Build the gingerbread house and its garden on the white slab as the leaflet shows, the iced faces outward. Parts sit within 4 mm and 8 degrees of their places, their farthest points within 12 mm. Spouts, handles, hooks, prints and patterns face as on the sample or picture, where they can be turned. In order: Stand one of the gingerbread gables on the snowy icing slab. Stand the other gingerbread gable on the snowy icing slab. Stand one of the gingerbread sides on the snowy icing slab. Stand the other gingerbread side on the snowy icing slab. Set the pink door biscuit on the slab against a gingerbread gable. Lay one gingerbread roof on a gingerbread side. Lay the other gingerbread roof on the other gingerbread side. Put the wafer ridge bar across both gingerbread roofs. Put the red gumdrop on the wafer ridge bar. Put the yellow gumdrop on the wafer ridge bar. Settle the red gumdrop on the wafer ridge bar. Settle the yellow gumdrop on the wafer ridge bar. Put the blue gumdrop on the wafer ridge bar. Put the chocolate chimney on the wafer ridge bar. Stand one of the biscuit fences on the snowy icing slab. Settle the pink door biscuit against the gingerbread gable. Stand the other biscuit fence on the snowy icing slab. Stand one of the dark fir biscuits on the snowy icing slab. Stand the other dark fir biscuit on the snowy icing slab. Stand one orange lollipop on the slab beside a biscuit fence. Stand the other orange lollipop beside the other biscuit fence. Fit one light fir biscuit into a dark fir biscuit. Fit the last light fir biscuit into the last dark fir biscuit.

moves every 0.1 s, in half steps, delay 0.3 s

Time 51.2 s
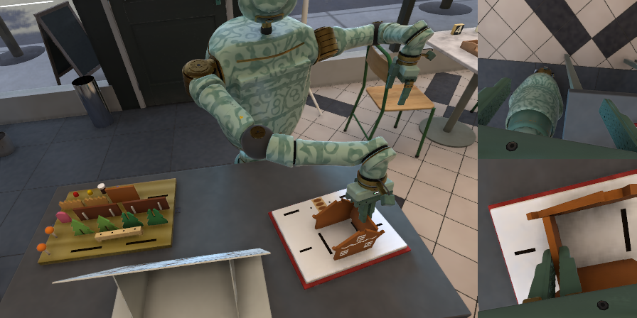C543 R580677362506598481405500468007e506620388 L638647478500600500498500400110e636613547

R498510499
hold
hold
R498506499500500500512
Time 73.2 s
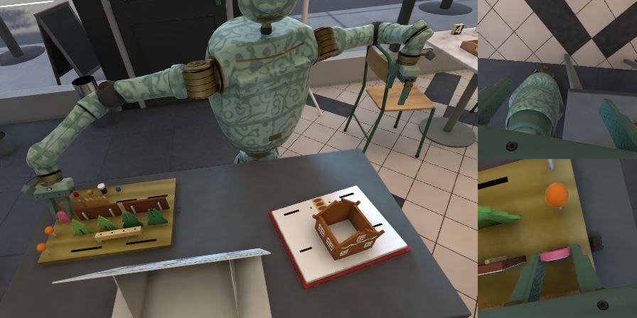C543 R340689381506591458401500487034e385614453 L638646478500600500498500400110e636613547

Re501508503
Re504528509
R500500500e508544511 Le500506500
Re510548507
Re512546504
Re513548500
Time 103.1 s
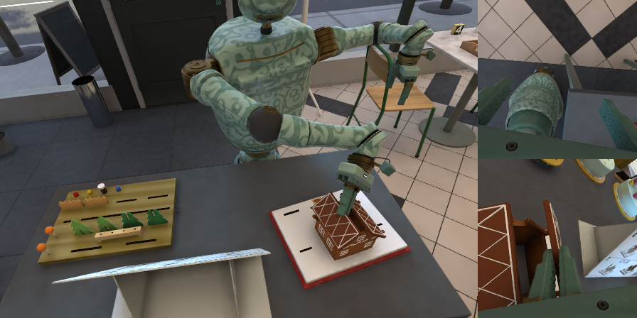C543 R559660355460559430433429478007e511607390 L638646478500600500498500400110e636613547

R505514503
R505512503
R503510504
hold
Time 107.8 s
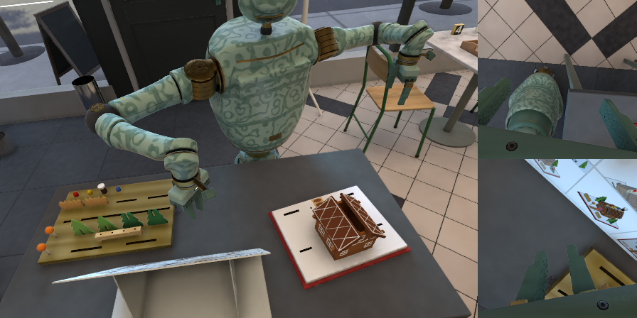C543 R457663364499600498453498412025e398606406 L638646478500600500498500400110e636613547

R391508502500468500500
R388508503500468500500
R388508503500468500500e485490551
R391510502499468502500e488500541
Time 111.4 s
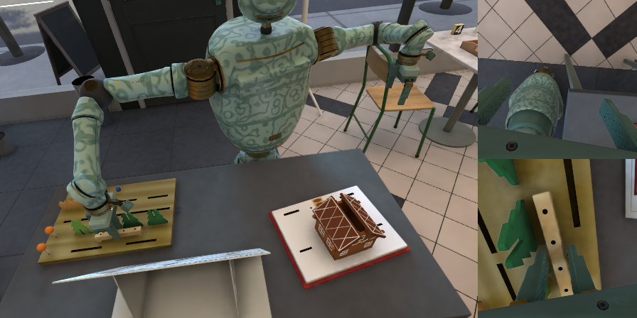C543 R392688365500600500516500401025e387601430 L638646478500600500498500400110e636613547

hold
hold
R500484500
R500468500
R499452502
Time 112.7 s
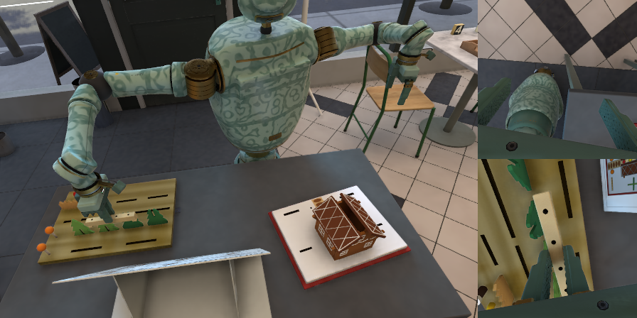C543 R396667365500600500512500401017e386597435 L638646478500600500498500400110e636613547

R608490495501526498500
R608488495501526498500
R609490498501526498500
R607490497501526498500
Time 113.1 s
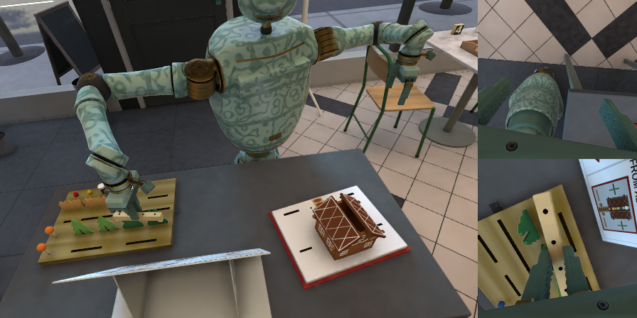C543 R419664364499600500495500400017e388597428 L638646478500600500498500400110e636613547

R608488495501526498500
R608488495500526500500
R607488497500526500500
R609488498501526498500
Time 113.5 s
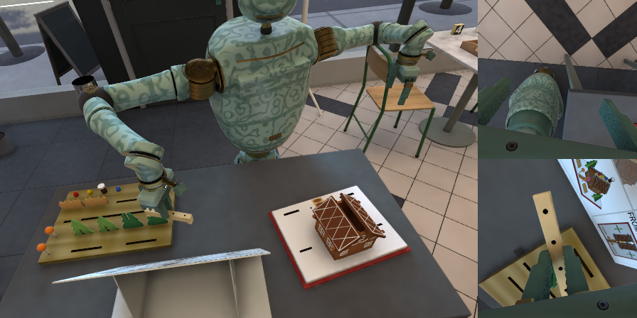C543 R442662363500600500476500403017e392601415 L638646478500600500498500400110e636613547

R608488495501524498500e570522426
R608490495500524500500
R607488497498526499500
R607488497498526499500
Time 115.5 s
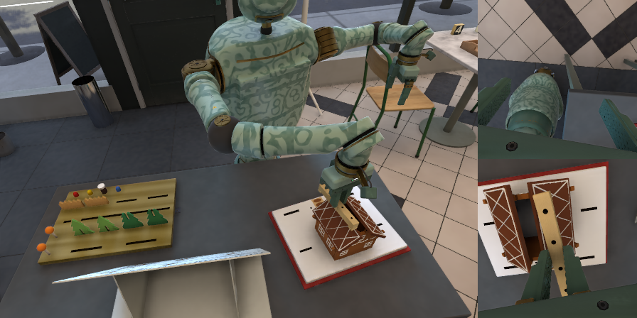C543 R558651359499600502407499462017e490603377 L638646478500600500498500400110e636613547

hold
R498500499
hold
R499500502
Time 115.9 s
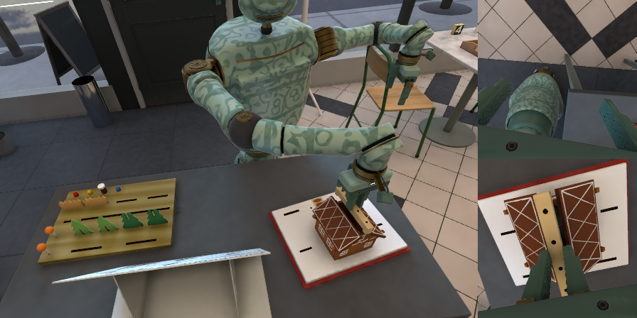C543 R567655358499600501405499469017e499605382 L638647478500600500498500400110e636613547

R500508500
R498516499
R497520501
R497520501
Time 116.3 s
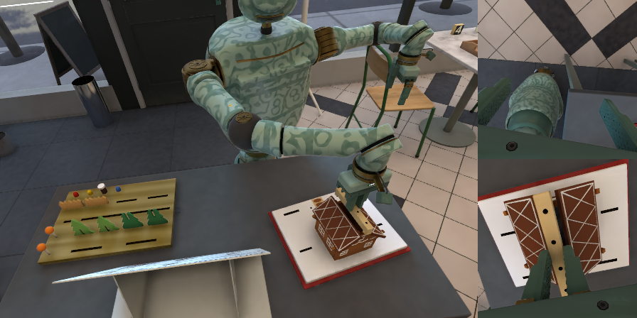C543 R567655358499600501405500469017e499605381 L638646478500600500498500400110e636613547

R500518500
R500516500
hold
R499502502
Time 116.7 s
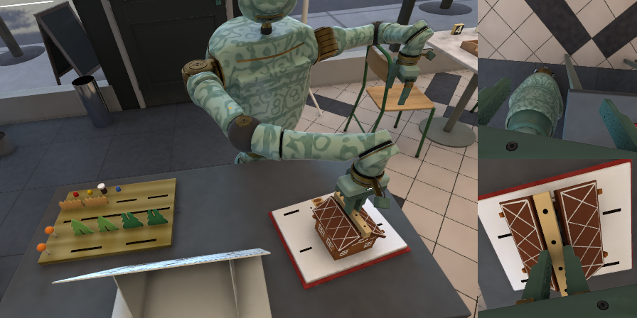C543 R566659358499600501405500469017e498608381 L638646478500600500498500400110e636613547

hold
hold
hold
hold
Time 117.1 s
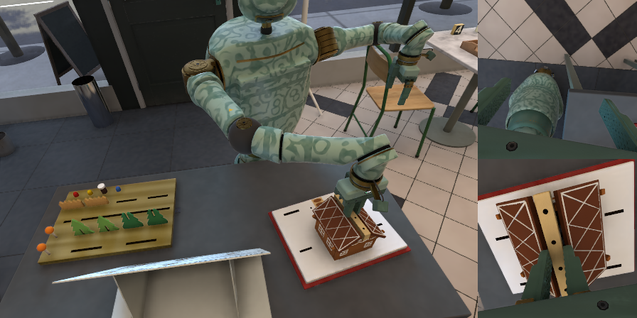C543 R567662358499600501405500469017e498609381 L638646478500600500498500400110e636613547

R500498500500500500507
hold
hold
hold
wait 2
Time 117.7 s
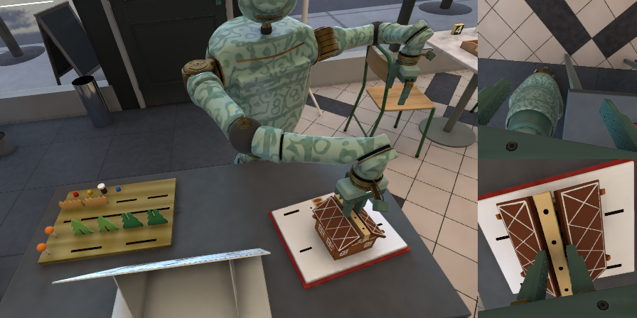C543 R567662358499600501405500469024e499609381 L638646478500600500498500400110e636613547

hold
hold
R497500501
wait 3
R499476502
R492456503
R460462509
R423482514
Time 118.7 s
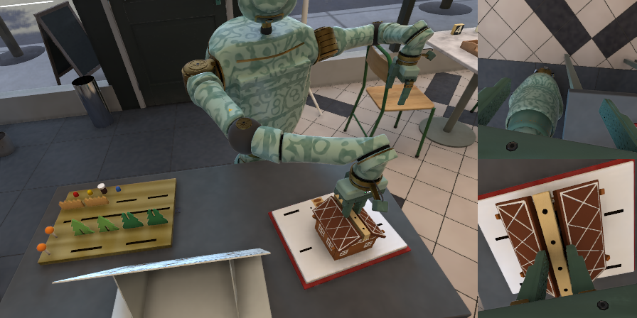C543 R566662358499600501405500469024e498609381 L638646478500600500498500400110e636613547

R399498518
R391508520501500498500
R390512522
R390512522
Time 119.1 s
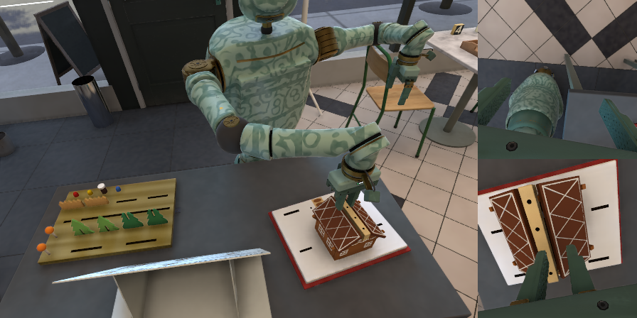C543 R558655360499600500405500469024e488606377 L638647478500600500498500400110e636613547

R389514524
R389514524501502503500
R388512521
R390512522502500501500e392512526
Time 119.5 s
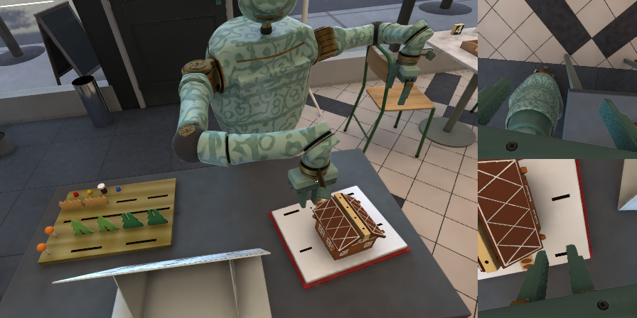C543 R535657364501600500405501468024e463607372 L638647478500600500498500400110e636613547

R389514524
R390514522
R390512522
R389512524
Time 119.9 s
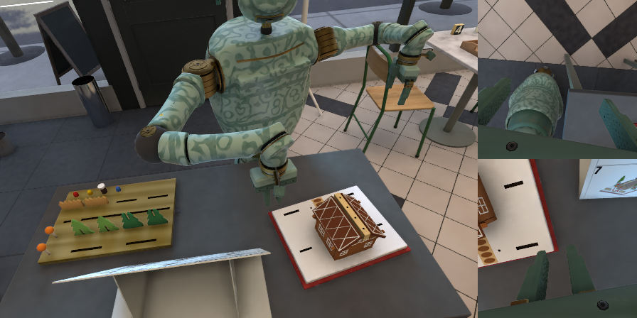C543 R512660369501600500405501469024e439608376 L638647478500600500498500400110e636613547

R389512524
R388512521
R387512523
R391512525499500502504
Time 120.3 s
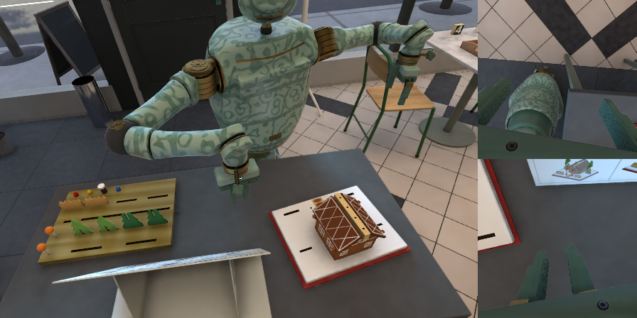C543 R488662374501600500405501469024e417609387 L638646478500600500498500400110e636613547

R391512525
R391512525
R391512525
R392512523
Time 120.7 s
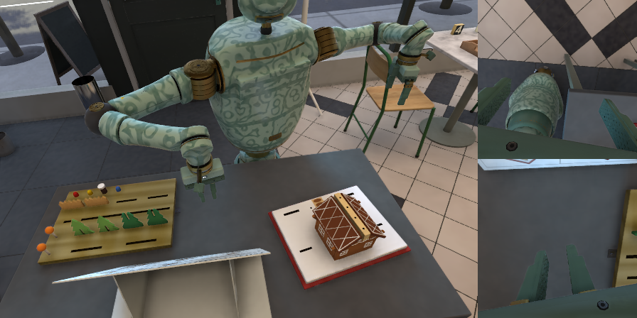C543 R465665379501600500405501469024e397606407 L638646478500600500498500400110e636613547

R392512523e474484603
R391510525e482492601
R392510526e490496594
R391512528e496496586
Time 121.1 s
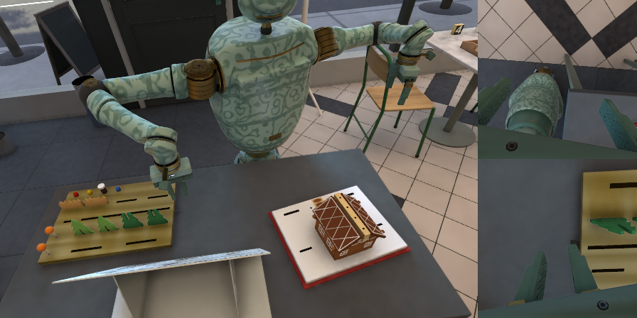C543 R441668384501600500405501469028e387599430 L638646478500600500498500400110e636613547

R392512526e501502577
R392510526501502503500e504506563
R393512528e506508555
R391512528e506512550
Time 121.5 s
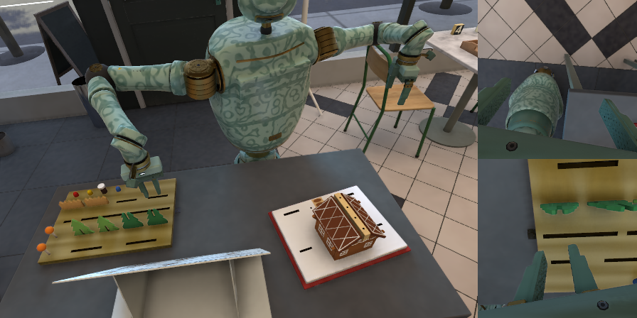C543 R418670389501600500405501469028e384598451 L638646478500600500498500400110e636613547

R392510526e506516537
R391510528e506516532
R393512528e504518522
R394512527e503520513
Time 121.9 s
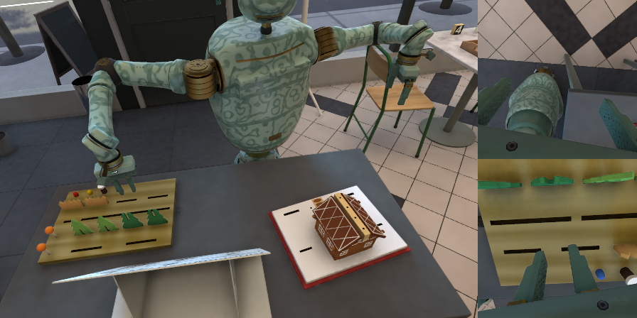C543 R395673395501600500405501470028e385600464 L638646478500600500498500400110e636613547

R392510526e501522503
R392510526e500524496
R394510527e497524485
R394512527502500501500e497524476
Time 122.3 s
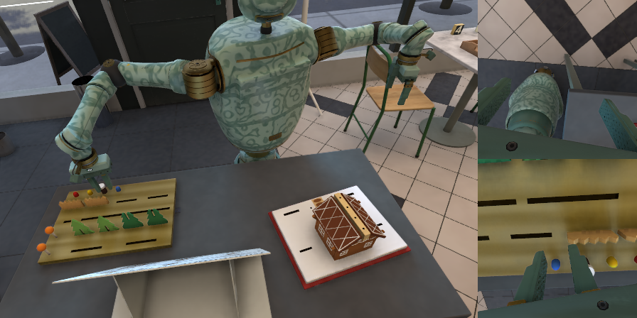C543 R371676401501600500405501470028e386604470 L638646478500600500498500400110e636613547

R400516523
R409522519
R441530510
R473534504
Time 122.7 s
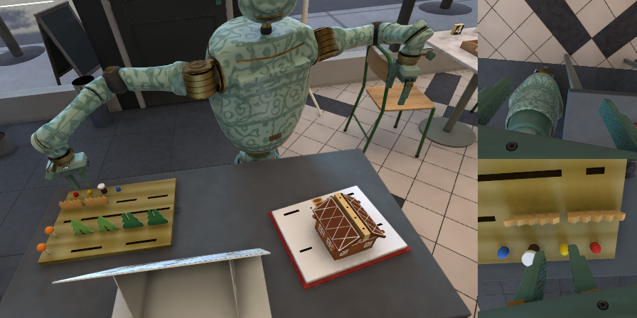C543 R348678407501600500405501470028e386609467 L638646478500600500498500400110e636613547

R492522498
hold
hold
hold
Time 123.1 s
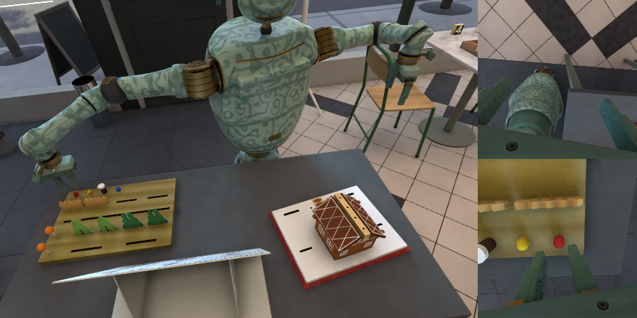C543 R335685410501600501405501470028e385615459 L638646478500600500498500400110e636613547

hold
hold
R500514500
R500528500
R501534498
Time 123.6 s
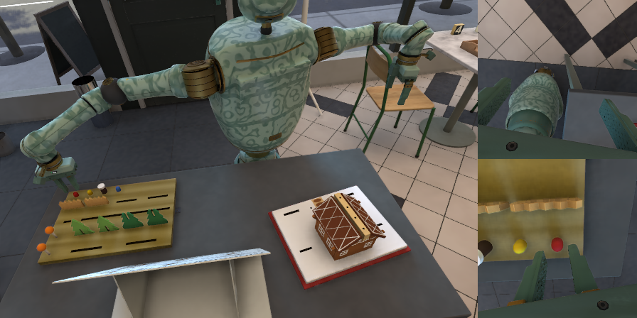C543 R335686410500600501405500470028e385615459 L638646478500600500498500400110e636613547

R501532498
R500520500
hold
hold
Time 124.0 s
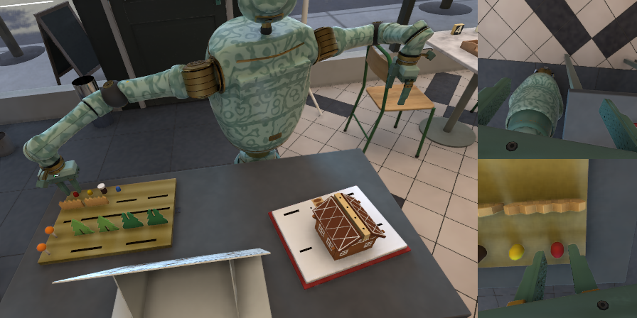C543 R335690410500600501405500470028e385618458 L638646478500600500498500400110e636613547

R500498500498500499486
hold
hold
hold
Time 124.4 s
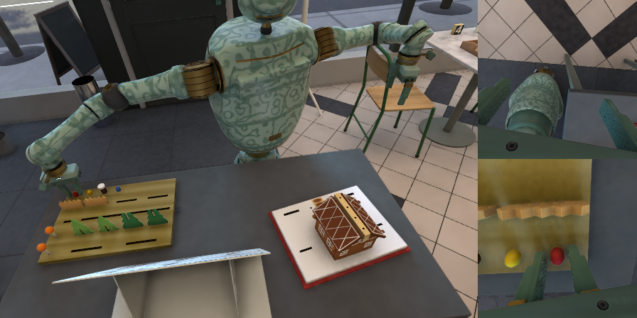C543 R335693410500600501405500470028e386619457 L638646478500600500498500400110e636613547

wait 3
R500484500
R500466500
R500452500
R504444500
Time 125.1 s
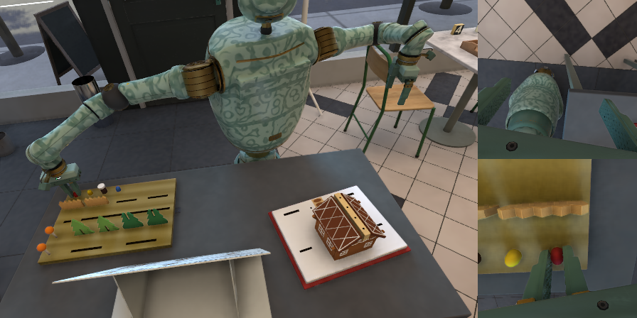C543 R335693410501600500405501470015e386619457 L638646478500600500498500400110e636613547

R531440491e501468530
R560442484500498500500e501466537
R584456476e505466539
R598472471500498500500e503470529
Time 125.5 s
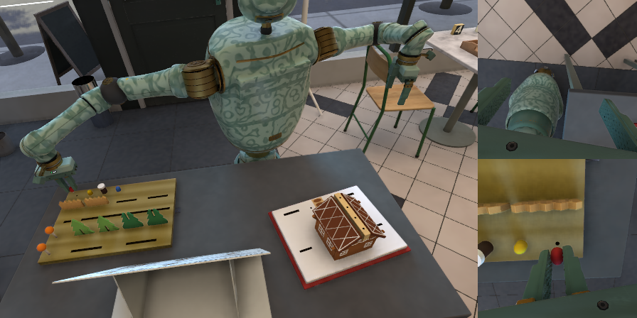C543 R335684409501600500405500470015e385614460 L638646478500600500498500400110e636613547

R603482470500496500500e503474520
R606484469e502474510
R606484469501498498500e500476500
R608484470501498498500e499478493
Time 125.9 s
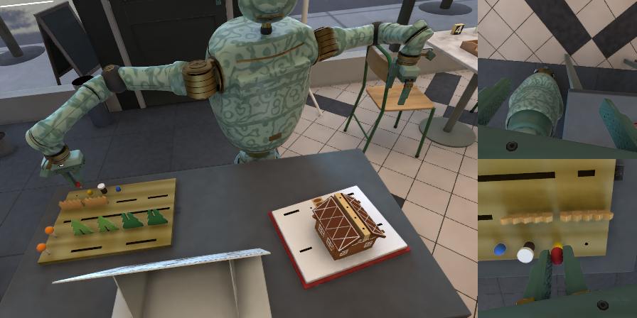C543 R352674405499600500405499469015e386607468 L638646478500600500498500400110e636613547

R607486472499498497500e498480486
R607488472499496497500e497482476
R608488470e495482466
R609490472501498498500e494486459
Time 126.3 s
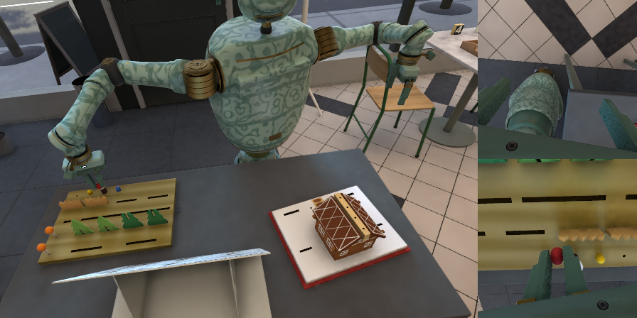C543 R374670398499600500406499467015e386601468 L638646478500600500498500400110e636613547

R609492472501498498500e494490450
R609492472499496497500e495492444
R609492475e497494436
R609490475500498500500e498498425
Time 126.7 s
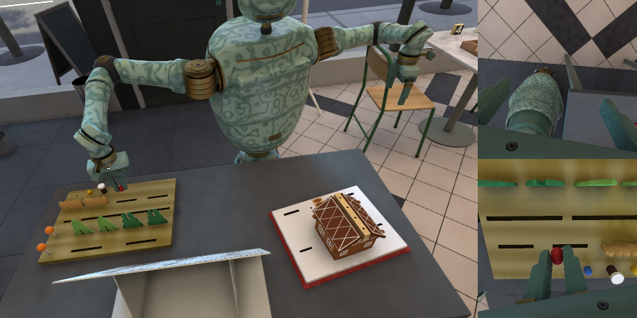C543 R397668393499600500406499465015e385597462 L638646478500600500498500400110e636613547

R609490475500498500500e503504416
R608490477499496497500e509510412
R608490479e516516407
R607490480501498498500e522520401
